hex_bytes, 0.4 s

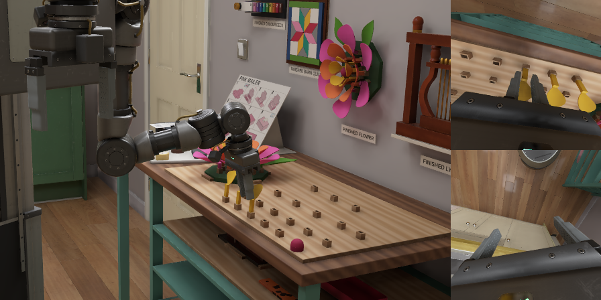R -206 172 907, 0 100 0, 59 0 81, 110. L 69 512 1664, 18 98 8, -45 1 90, 22. Base. Camera 1432, 1 23 97, 100 -2 0

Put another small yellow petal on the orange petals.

8008008008008008000008017FF884800800800CD8800800800
